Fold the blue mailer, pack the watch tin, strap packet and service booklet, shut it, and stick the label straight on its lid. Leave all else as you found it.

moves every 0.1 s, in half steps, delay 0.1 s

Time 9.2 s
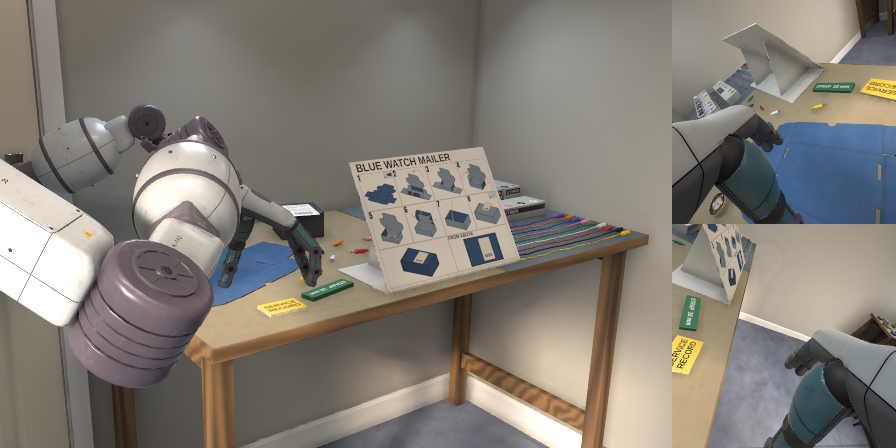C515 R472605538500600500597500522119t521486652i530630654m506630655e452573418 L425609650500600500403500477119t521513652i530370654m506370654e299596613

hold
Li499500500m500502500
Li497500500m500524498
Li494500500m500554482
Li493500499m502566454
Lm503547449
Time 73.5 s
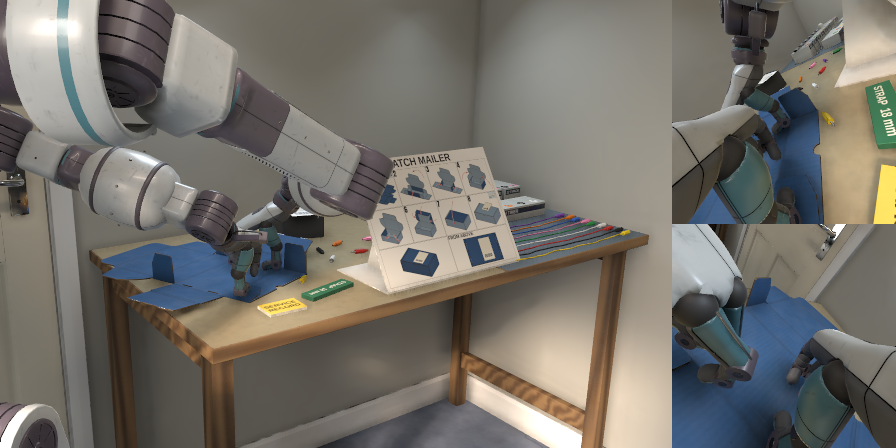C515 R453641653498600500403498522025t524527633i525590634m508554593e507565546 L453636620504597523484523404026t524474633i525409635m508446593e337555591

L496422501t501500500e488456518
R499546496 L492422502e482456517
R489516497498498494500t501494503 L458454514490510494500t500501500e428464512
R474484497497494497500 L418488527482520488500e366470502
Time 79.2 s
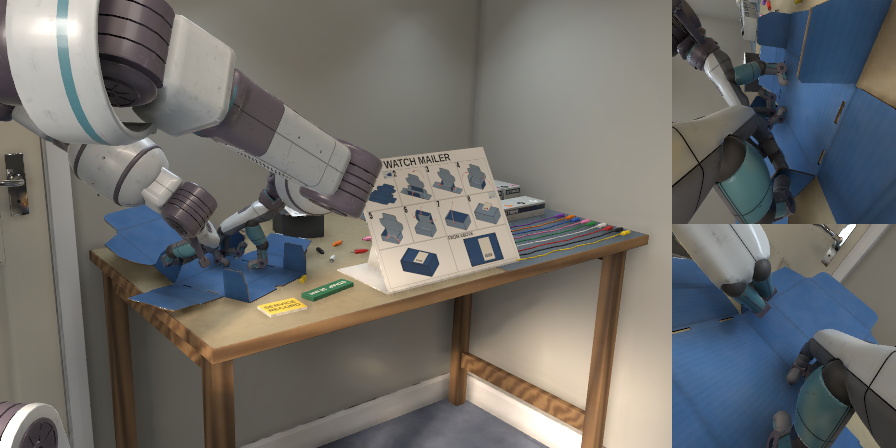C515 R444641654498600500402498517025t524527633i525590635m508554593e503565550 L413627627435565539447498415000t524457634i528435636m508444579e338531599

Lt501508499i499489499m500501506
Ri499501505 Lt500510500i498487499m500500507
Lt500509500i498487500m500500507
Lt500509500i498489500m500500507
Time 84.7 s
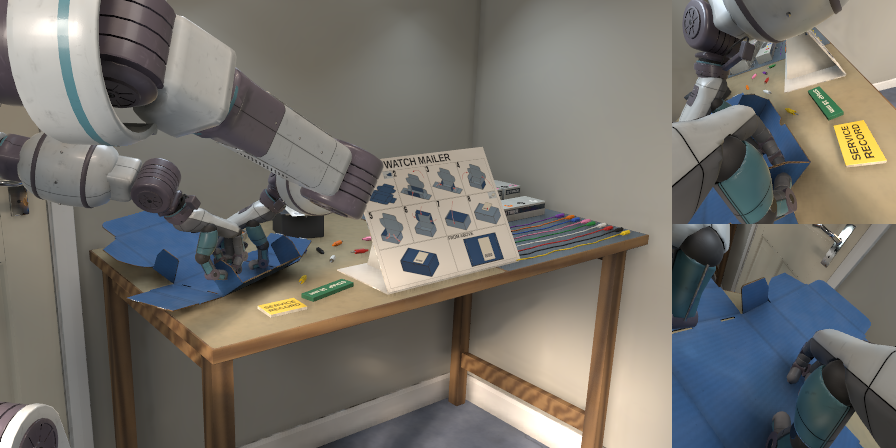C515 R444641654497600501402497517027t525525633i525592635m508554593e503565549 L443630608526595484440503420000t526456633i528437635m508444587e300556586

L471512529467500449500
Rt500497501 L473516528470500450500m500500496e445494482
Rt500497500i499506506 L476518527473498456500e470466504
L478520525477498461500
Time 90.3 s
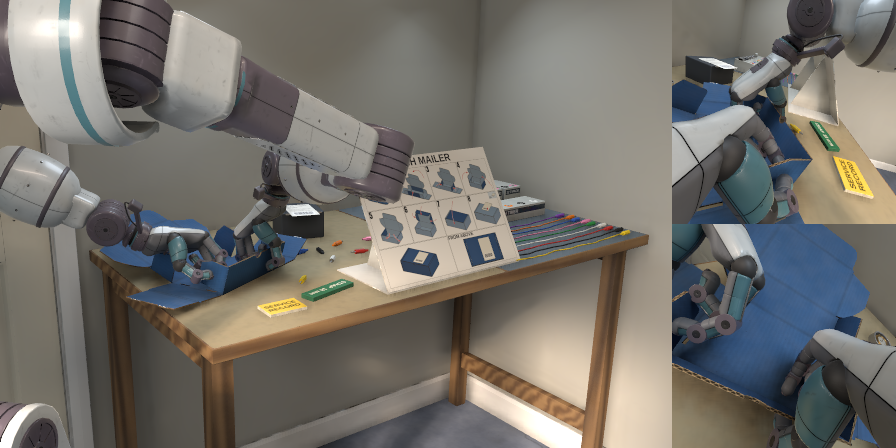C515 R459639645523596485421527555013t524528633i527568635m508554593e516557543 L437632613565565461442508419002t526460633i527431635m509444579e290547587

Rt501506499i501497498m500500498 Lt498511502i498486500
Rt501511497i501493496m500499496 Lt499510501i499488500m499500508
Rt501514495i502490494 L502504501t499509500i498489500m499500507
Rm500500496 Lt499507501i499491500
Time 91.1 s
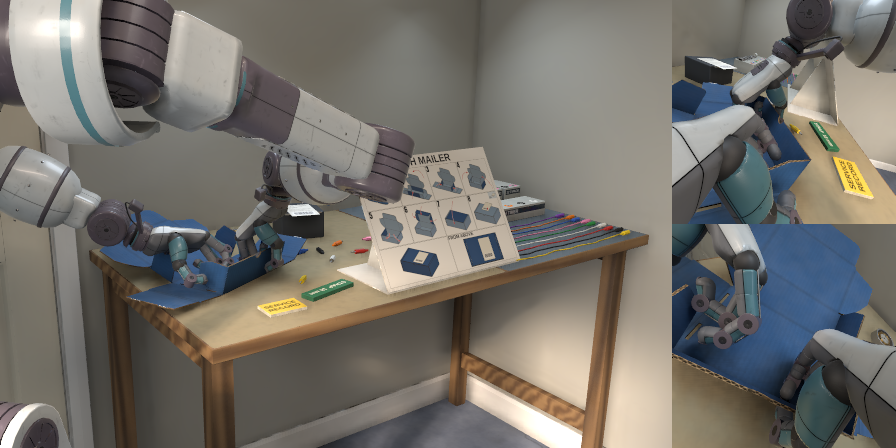C515 R460640644524596484421529555000t525537633i530560631m508554585e516557543 L437632613565565461442509419029t524476634i525409635m508446593e290547587

hold
Rm500500496 L501496502t500499500
L494462502
L488432501
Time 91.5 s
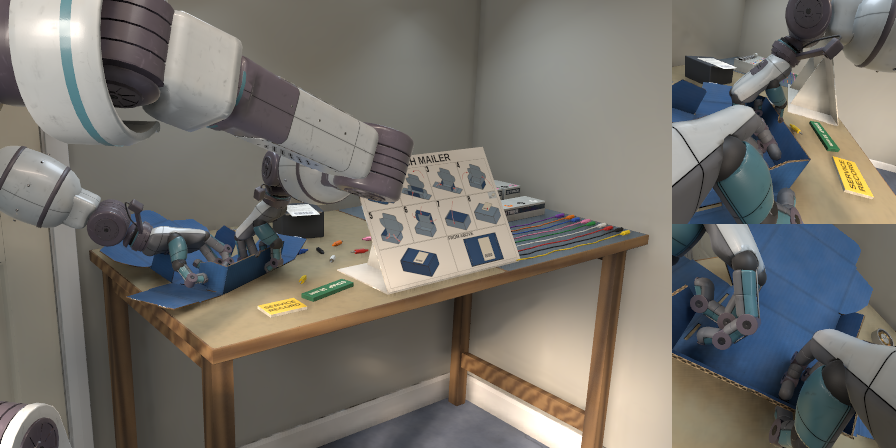C515 R459640645524596484421529555000t525537634i530559631m508554580e516557543 L436628613565565461442508419027t524474633i525409635m508446593e289546587

Rm500502499 L485442500496492499500
L482474497490484501500e444578441
L479492498488478501500e451590435
L476486503487476499500e456574440
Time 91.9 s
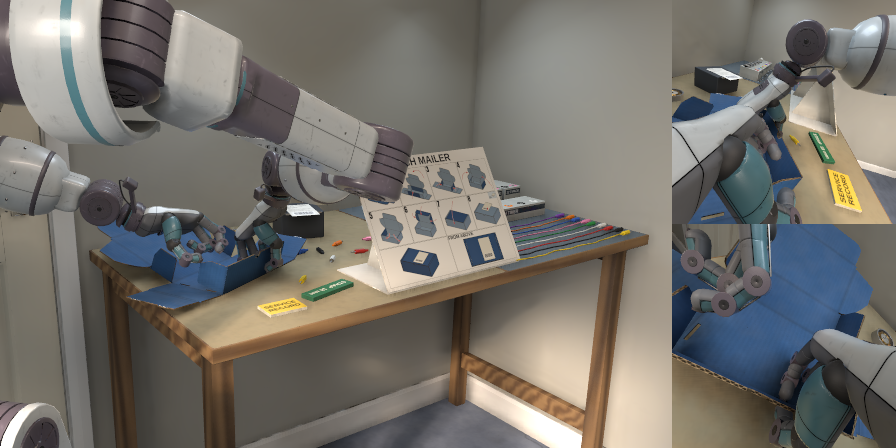C515 R459640645524596484421529555000t525537634i530559631m508556579e516557543 L433620612568564463449504414027t524474633i525409635m508446593e278555577

L465488499484468500500e454574430
L451486497480460502500e450578416
L446480499479456500500e454570415
L443482497479456500500e462566417
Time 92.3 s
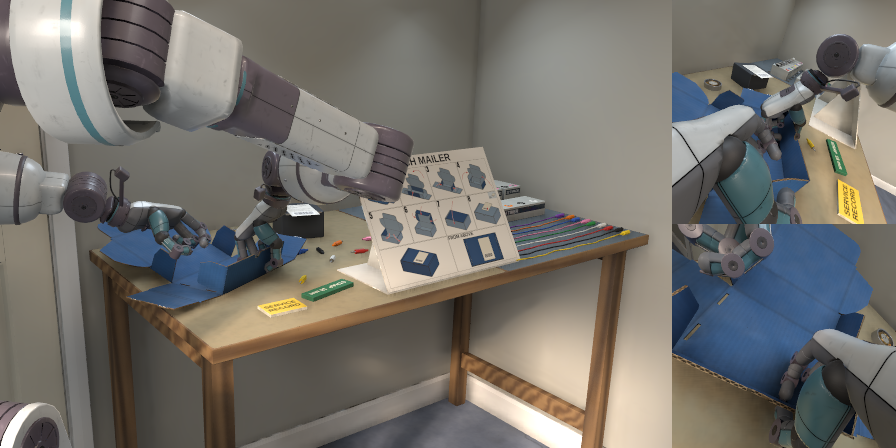C515 R459640645524596484421529555000t525537634i530559631m508556579e516557543 L424616612575560473472492404027t524474633i525409635m508446593e268570561

L445482497477456500500
L447482496477456500500
L447482496478456502500
L446482494478456502500
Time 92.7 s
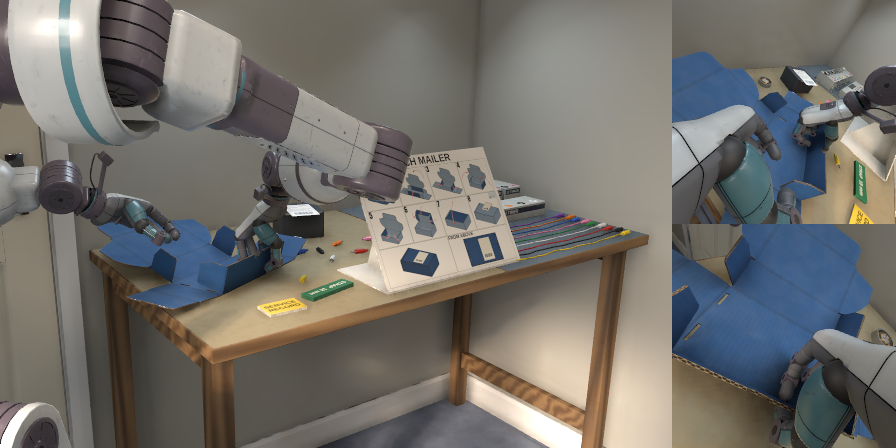C515 R459640645524596484421529555000t525537634i530559631m508556579e516557543 L412611612582557490504477403027t524474633i525409635m508446593e262579548

L449482496478456502500
L449482496478456502500e493510481
L451482495478456502500e495506491
L455482496478460502500
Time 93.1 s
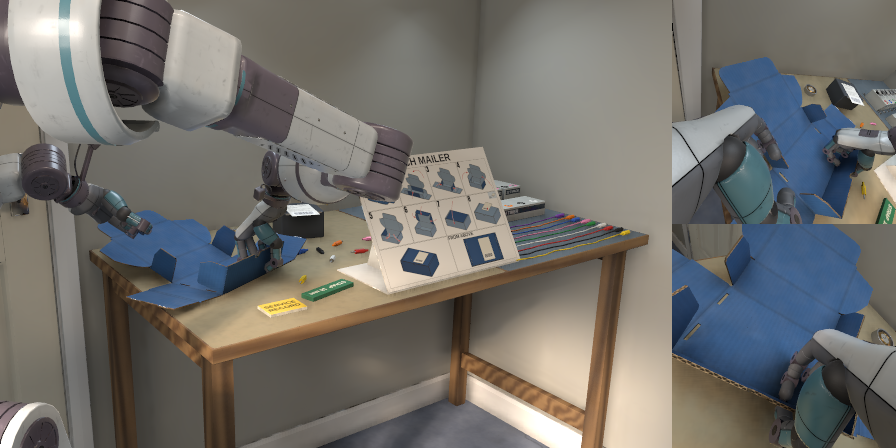C515 R459640645524596484421529555000t525537634i530559631m508556579e516557543 L398605612581557511539460417027t524474633i525409635m508446593e259581543

L472492497486476502500
L494498500494492502500
hold
hold
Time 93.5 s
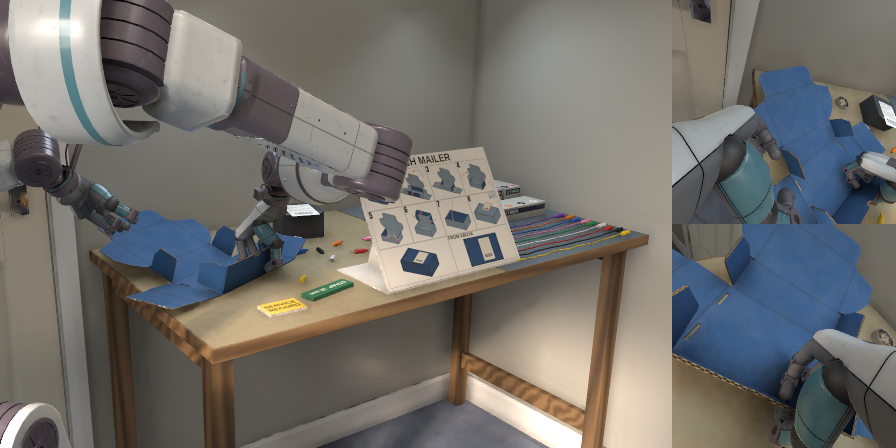C515 R459640645524596484421529555000t525537634i530559631m508556579e516557544 L394604611579559516548455425027t524474633i525409635m508446593e260582543

hold
hold
L502504501
L502504499
hold
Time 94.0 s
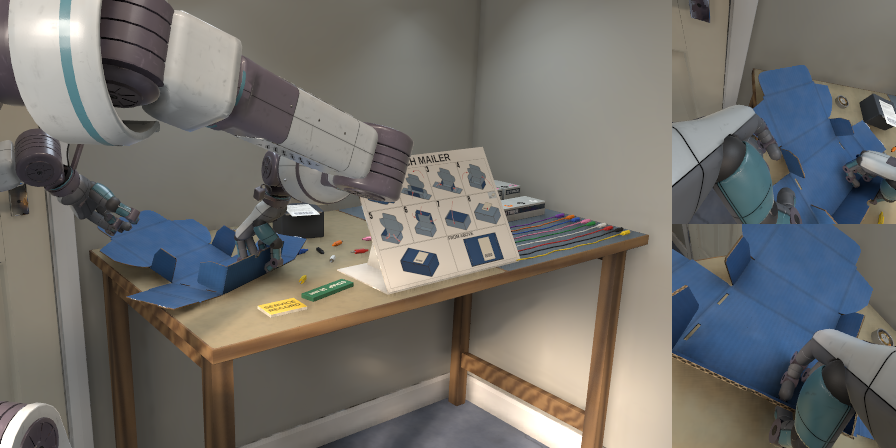C515 R459640645524596484421529555000t525537634i530559631m508556579e516557543 L395604611579559516548455424027t524474633i525409635m508446593e260582543

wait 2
Lt500501501i500497501m500500501
Lt500513511i499483504m499498513
Lt500534516i501462507m498468540
Lt498553506i504445498m497427543
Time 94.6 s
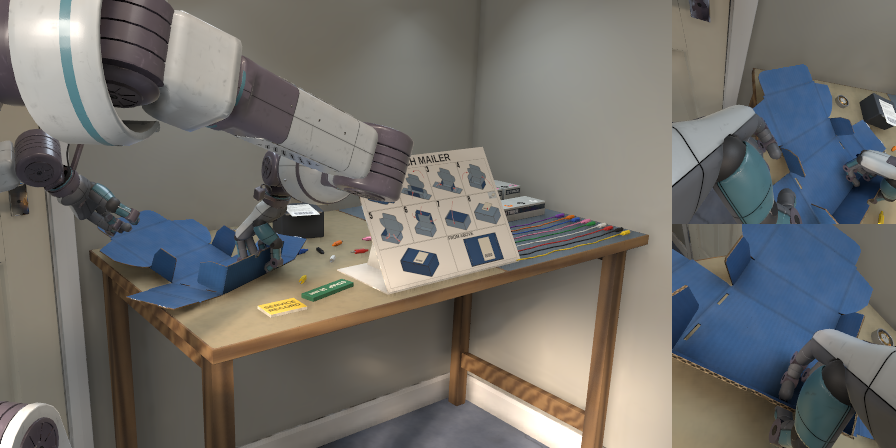C515 R459640645524596484421529555000t525537634i530559631m508556579e516557544 L395604611579559516548455424040t524482641i524398639m508445602e260582542

Lt495553489i506452491m498405524
Lt495536482i505471489m500427499
Lt499518486i502488494
Lm500487494
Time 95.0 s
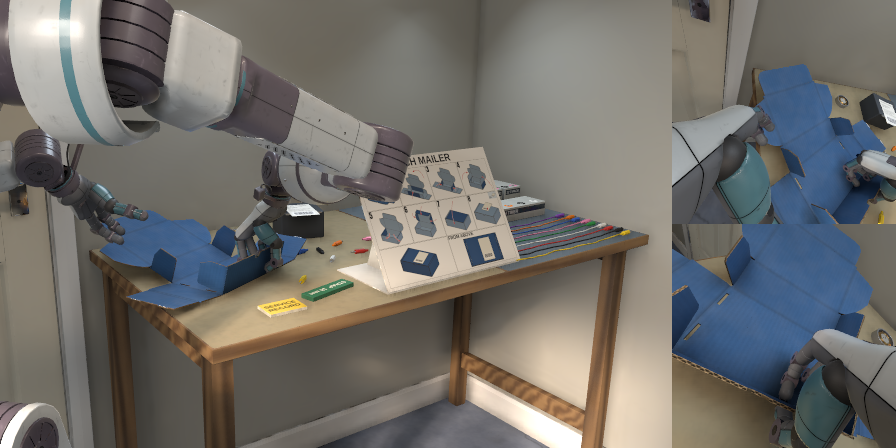C515 R459640645524596484421529555000t525537634i530559631m508556579e516557544 L395604611579559516548455424119t519541635i530343632m506347635e260582542

Lt502502497i500498499
L502502501499498498500t501499500i500501501m500499501
R503522495494500493500 L504508499500488485500t500495503i500505504m500504504
R501522496492500488500 L503514495502476470500i500505505m500505505
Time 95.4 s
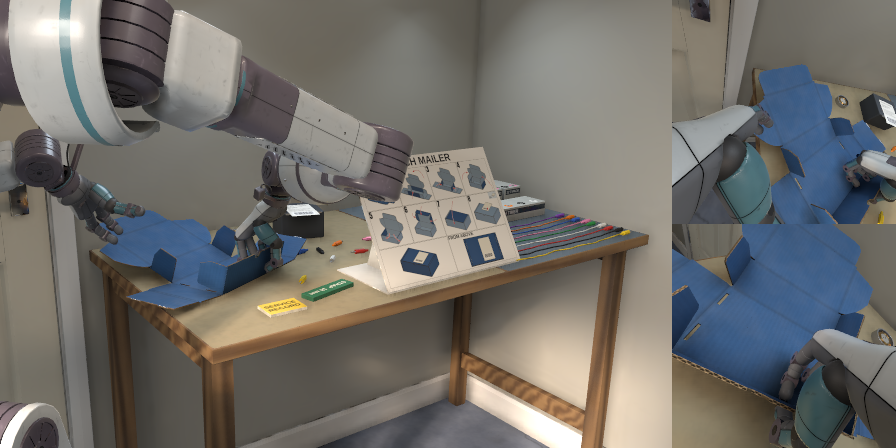C515 R459640645524596483422529555000t525537634i530559631m508556579e515557544 L395604611580557517548455425119t522544630i530341631m506341633e260583540

R501524496492498486500 L502518491503468460500t500495504i500505505m500505505e500552425
R499524496492498486500 L500516492503466458500t500496505i500504505m500505505
R499526496489500484500 L499518496503466458500t500496505i500504504m500504504
R499526496489500484500 L499524498505468457500t500496504m500503502
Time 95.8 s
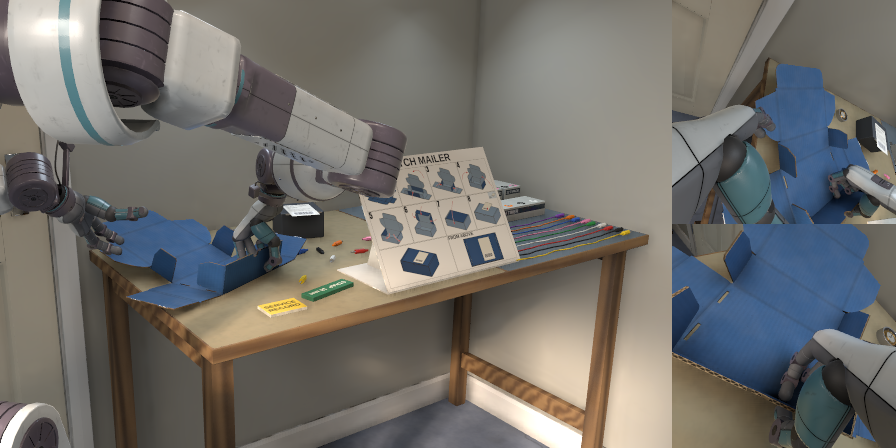C515 R459640645531593480424537553000t525536635i530558631m508556579e512555548 L395606610587533536549442435119t521538636i530347638m506347639e261595524

R501526496492500488500 L494530500506474455500t500498501i500503502e520556399
L488536501508480454500t500501499i500501500e517550389
L485538504509484456500t500500501e540560366
L485540504509486456500t500499501i500502501m500501501e572572347
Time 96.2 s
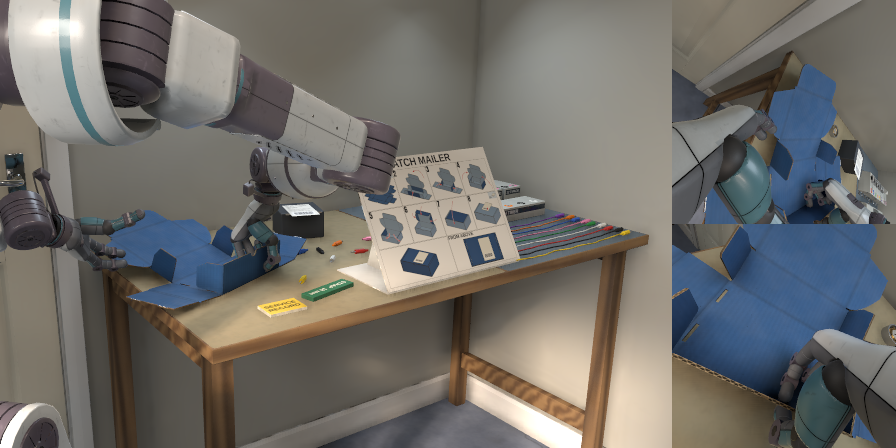C515 R459640645534591478425541553000t525536635i530557631m508556579e511555549 L394611610586502552538430440119t521536638i530350640m506349641e267607500

Re492498508 L489538513508488460500t500496502i500504502m500502501e594570360
L506536538505490472500t500502498i500499499m500499499e604560417
L527526567503492482500t500501500i500498499m500499499e588542496
L543516588e568526558
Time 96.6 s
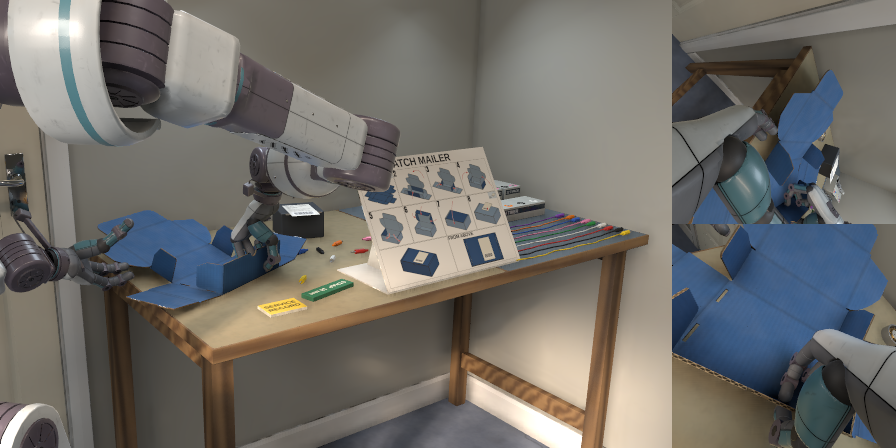C515 R459640645534591478425541553000t526536635i530557631m508556579e511554550 L394617617579478557524425438119t521535639i529351640m508352641e285619484

L554500583502498501500i501499500e558516575
L565474540509502518500m496495498
L571454495517502531500i503500501m496496499
L568462475523502537500i504501501
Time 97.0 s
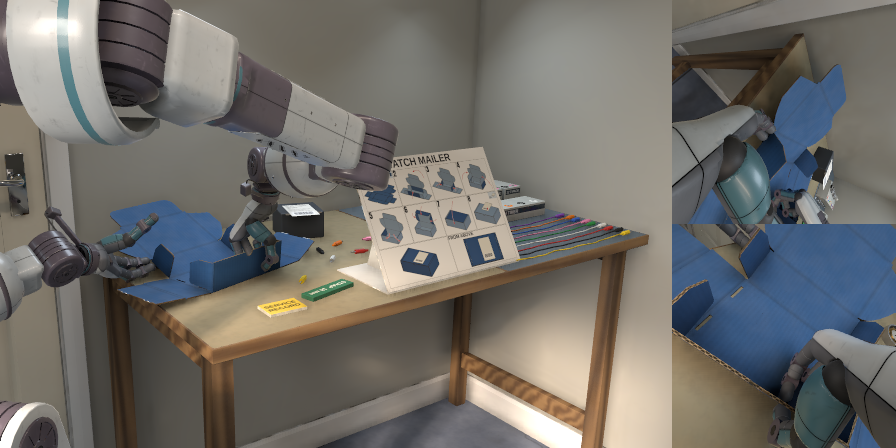C515 R458640645534591477426541554001t527535635i530557630m508556579e511554550 L405613625580485558534432435119t522535640i527348639m506346639e295622495

L563486472528502540500i504502501e541514499
L561506475528504540500i503503501m500503501
L557528474523502539500i500501500
L554540477518498536500i499500500m501501500e550514480
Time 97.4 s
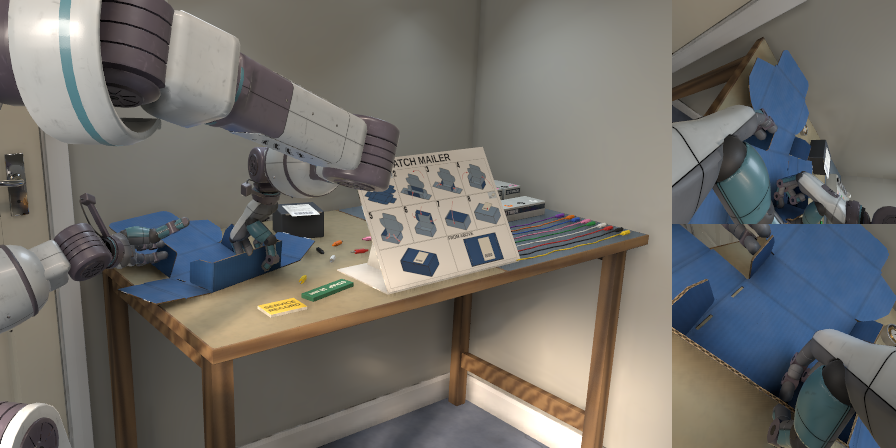C515 R458640645534591477426541554001t527535635i530557630m508556579e511554550 L418614618583499555550457425119t521536639i531351640m505349640e305625493

L550548486511490532500e564514478
L544538509500476523500
L537526527490464515500
L531520535485458513500e640508494
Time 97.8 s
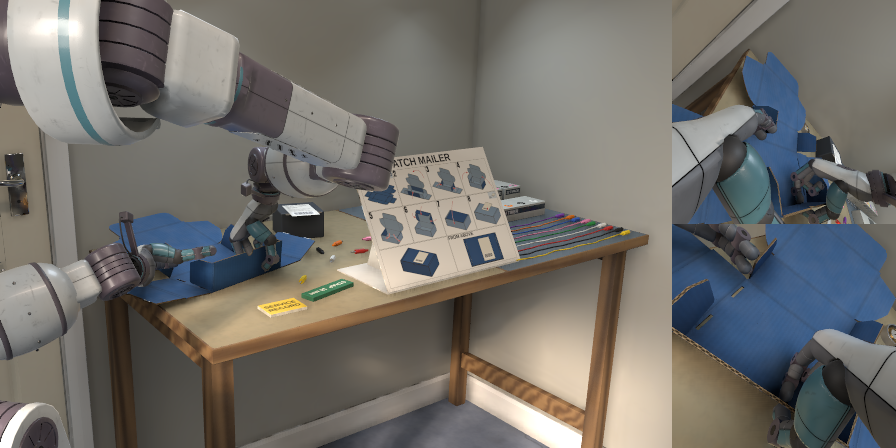C515 R458640645534591478426541554001t527536635i530557630m508556579e511554550 L426621618575512565565470430119t521535639i530350640m506349640e325628488

L528518540483456513500e633498515
L524516543482454511500e613490549
L520510542486460508500e583484568
L511506526491476507500e543488548
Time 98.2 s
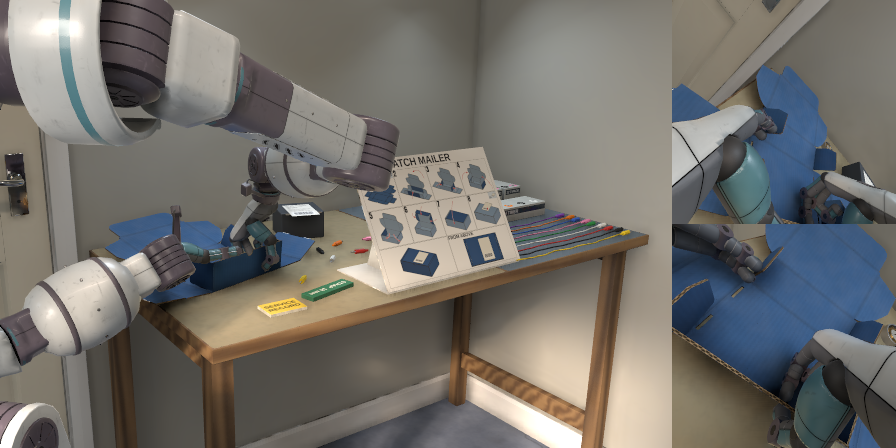C515 R458640645534591478426541554001t527536635i530557630m508556579e511554550 L430625627549525583586470458119t521535639i530350640m506350640e348626496

L503502512
hold
hold
Lm501498500
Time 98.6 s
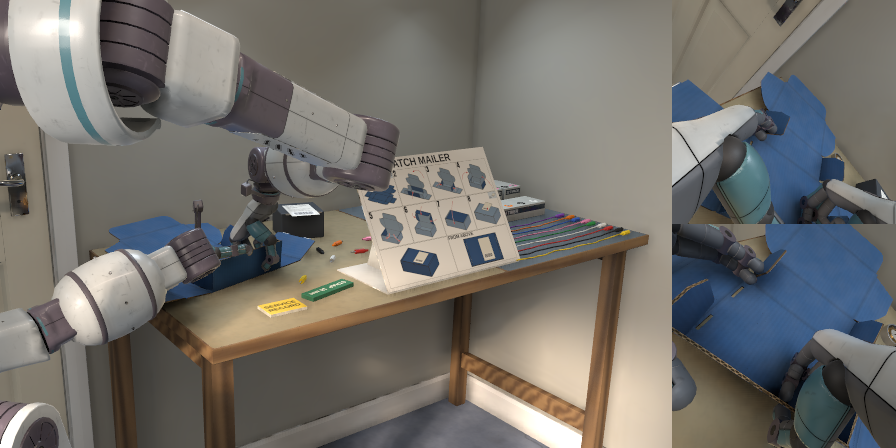C515 R458640645534591478426541554001t527536635i530557630m508556579e511554550 L430625629543528586589471465119t521535639i530350640m505351641e350626499

hold
Lm501497500
hold
Lm501497499
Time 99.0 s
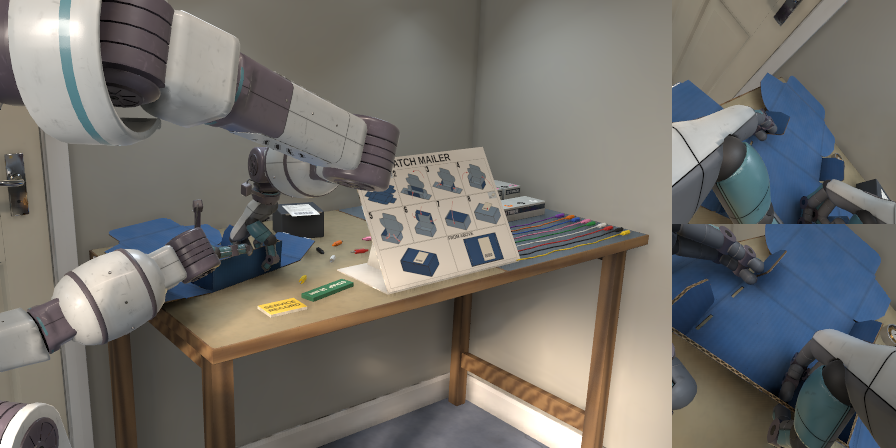C515 R458640645534591478426541554001t527536635i530557630m508556579e511554550 L430625629543528586589470465119t522535640i530350640m506350641e350626499

hold
hold
L482492486499504496500m500497498e464506498
L454476463499508488500e427512477
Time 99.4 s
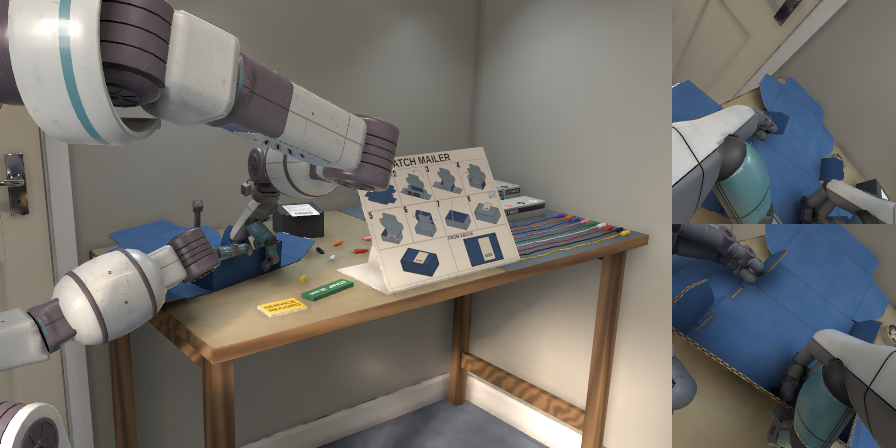C515 R458640645534591478426541554001t527536635i530557630m508556579e511554550 L428624626545528585588468464119t522535639i530350640m506350641e348626499

L431470455498514480500e403514456
L425472463498520471500m500499500e390508456
L425476475497522466500m500501501e378502465
L423480484496524462500m500502501e368492474
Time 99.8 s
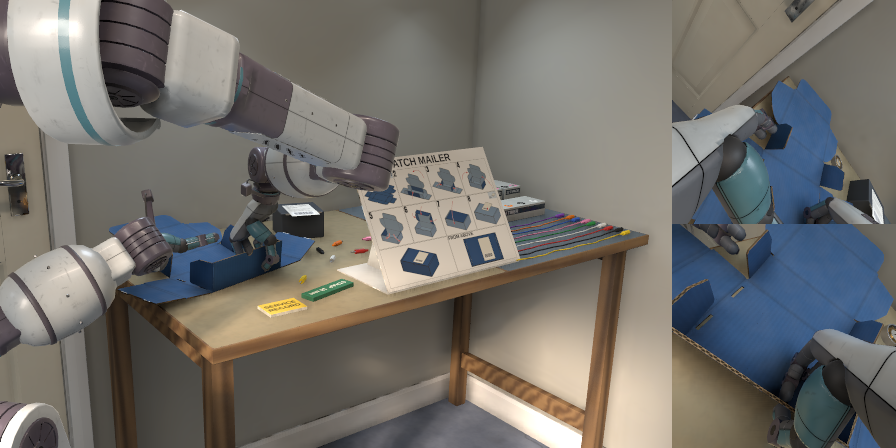C515 R458640645534591478426541554001t527536635i530557630m508556579e511554550 L414618619559519578575452455119t521536639i530350640m506348640e325628490

L420484489496526462500e376486464
L419486493498526461500e393484451
L417492500498524461500e402480453
L416500511496524462500e398472468
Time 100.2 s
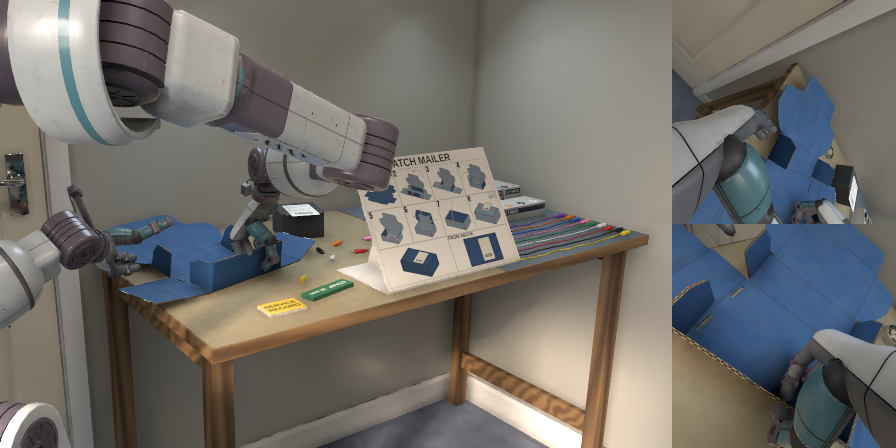C515 R458640645534591478426541554001t527536635i530558630m508556579e511554550 L396613616577498564545430444119t521536639i530350640m506349641e301624481

L415506524496524464500e395464488
L413512532496524464500e392458507
L421522537497522466500e392452528
L437530540498520471500e387440556
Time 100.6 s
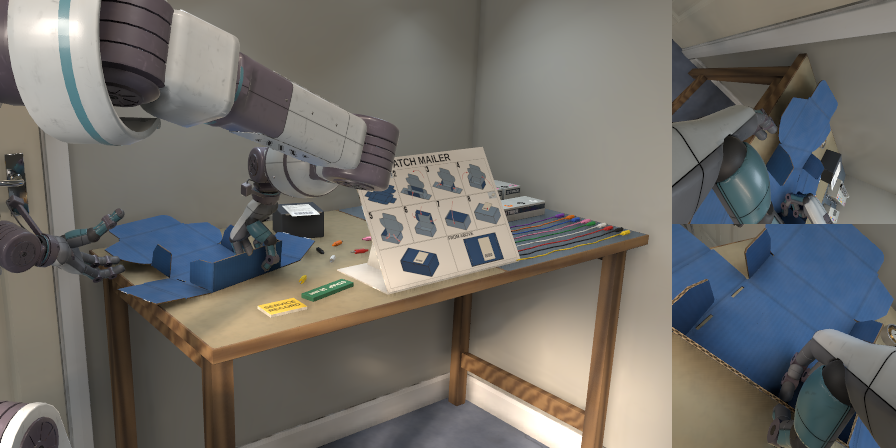C515 R458640645534591478426541554001t527536635i530557630m508556579e511554550 L381614621584480551518421441119t521536639i530350640m506349641e279616482

L456528535498512480500e407444561
L477518521e452468536
L495510505498502501500e488492510
hold
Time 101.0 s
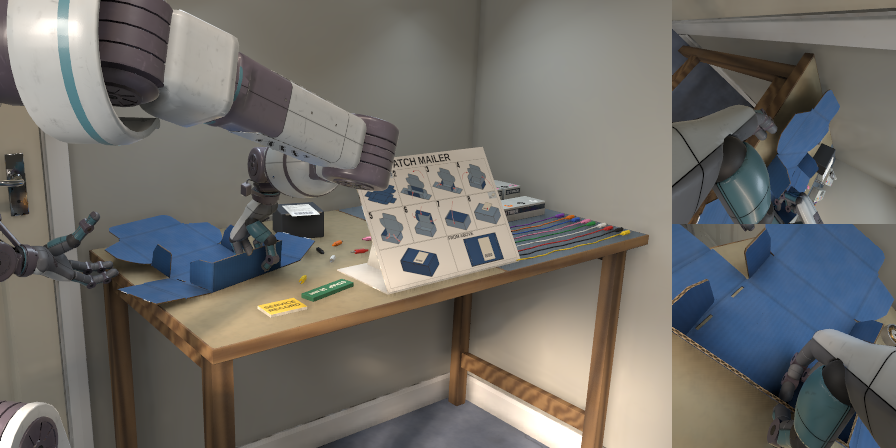C515 R458640645534591478426541554001t527536635i530557630m508556579e511554550 L374617625584473546507420440119t521536639i530350640m506349641e266608490

hold
hold
hold
L483502519490500488500
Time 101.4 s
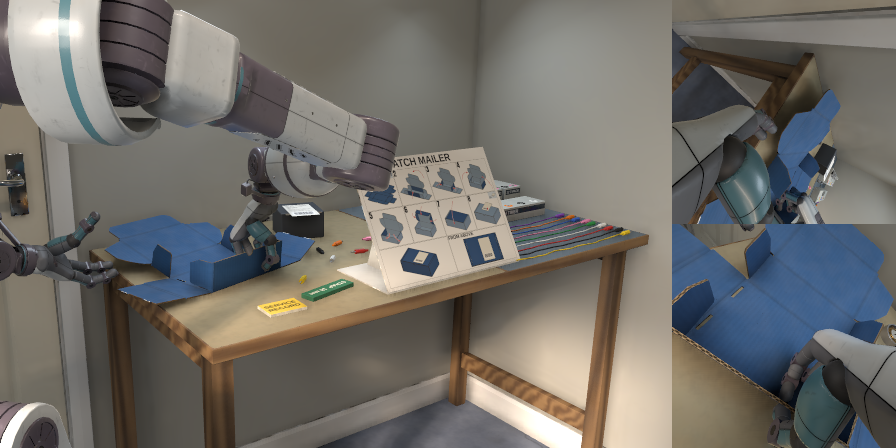C515 R458640645534591478426541554001t527535635i530557630m508556579e511554550 L375617625584473547507420441119t521536639i530350640m506349641e266608490

L465500539481500478500
L472500547484500481500
L492504546490500488500
L516502543
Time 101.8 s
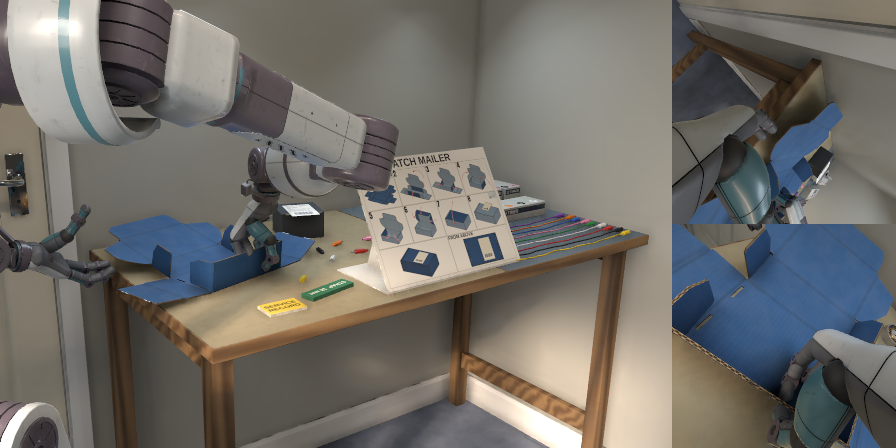C515 R458640645534591478426541553001t527535635i530557630m508556579e511554550 L370617635580466550496414449119t521536639i530350640m506349641e260602501

L529502544
L538502546
L543506550m499495499e539514549
L559504563m501490498e539508566
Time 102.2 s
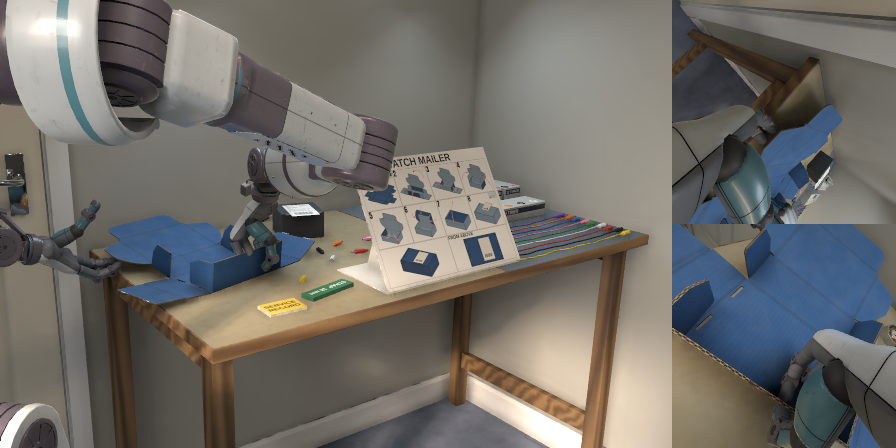C515 R458640644535591478426541553001t527535636i530558630m508556579e511554550 L372616641580475554502411454119t521535639i530350640m502360642e266606505

R506526500495496495500 L576500564512504491500e546508568
L609494534523510502500m504488499
L605486481533508520500m500488497
L596482442539506527500m498491496
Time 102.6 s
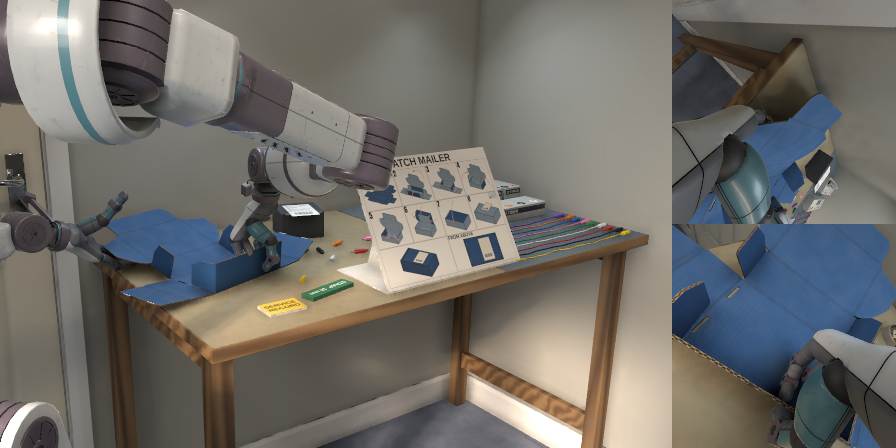C515 R459640645534591477426541553000t527535635i530556630m508556579e511554549 L389613645585477548508417445119t522535640i530350640m506347641e281613510

L579480441537502527500m500498499
L548492464521500517500m500504501e549530461
L518500491i499500500m499506501e517510485
R505526495 Le499500498
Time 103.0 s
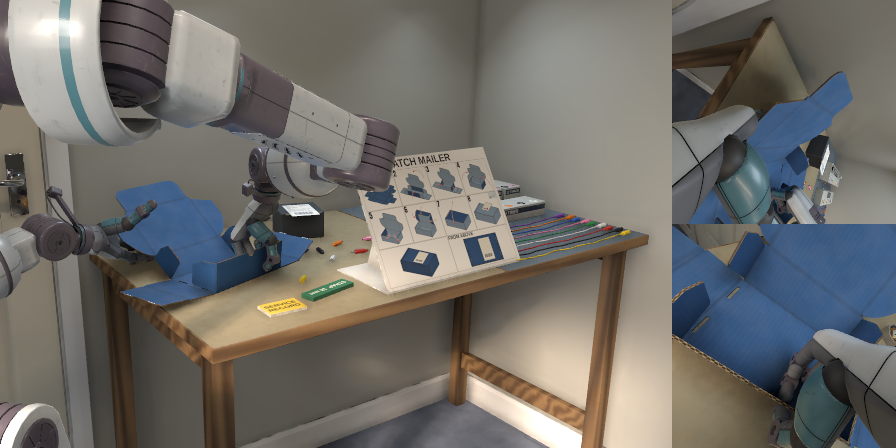C515 R459640645534591478425541552001t526535635i530557630m508556579e511554550 L400611636588482544519429432119t521536639i530350640m506347640e292619502

hold
hold
L503504503500500500500e491496505
Le472486520
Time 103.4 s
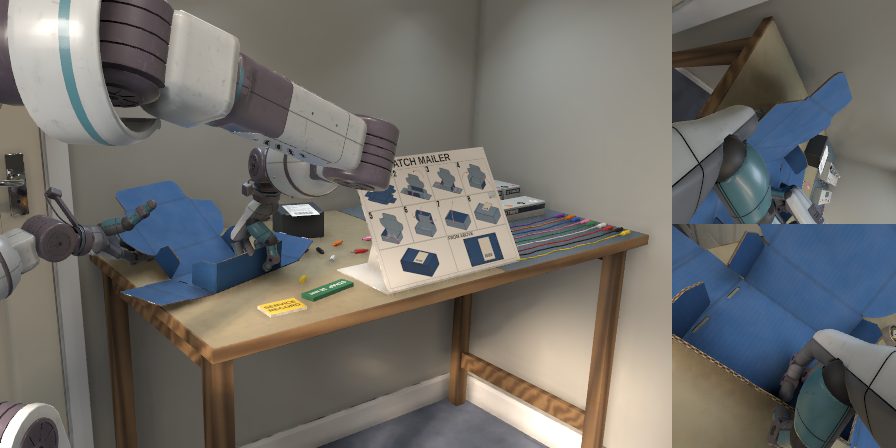C515 R459640645535591478425541552001t526535635i530557630m508556579e511554550 L400610636588481544519429432119t521536639i529350640m505349640e291619503

Le457476533
Li501500500e454472536
Le454470538
L501504502e457468539
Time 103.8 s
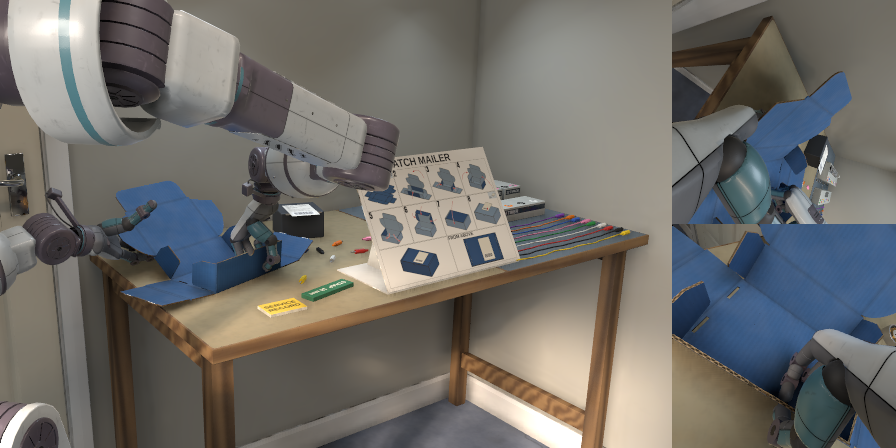C515 R459640645535591478425541552001t526535635i530557630m508556579e511554550 L399610636588480544519429432119t522535640i530350640m505349640e282614510

Le459466538
L506502498501500504500e473476528
R505530495 L536500471511496516500e523518485
R504534493 L565502442523490531500e570552447
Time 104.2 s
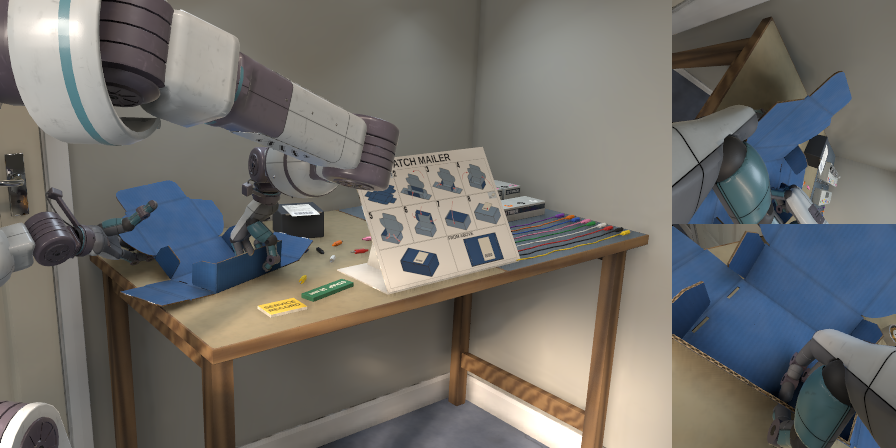C515 R459640645535591478426541552000t526535636i530556630m508556579e511554550 L402610634588483544523433429119t522535639i530350639m505349640e279611514

L572508438527492538500m500500501
L568518452530496539500
L561536464530500540500i499501501m500502501
L558548469525498539500e561528466
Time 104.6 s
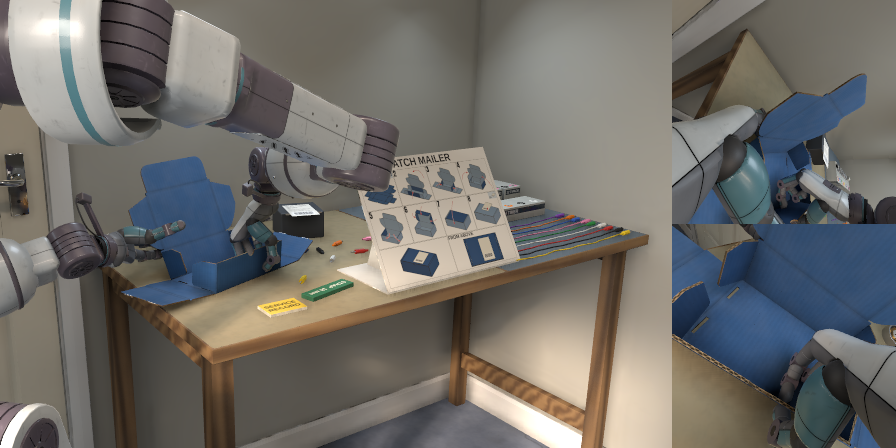C515 R459640645534591478425541552000t526535635i530556630m508556579e511554550 L417616621589502546544463418119t521536639i531348639m506347640e293620504

L553542489509482531500m500504501e586532472
L549534511493466521500m499505502e623536472
L545526529485458514500i499502501e646530480
L542522538483454513500i499503501m498506502e655520490
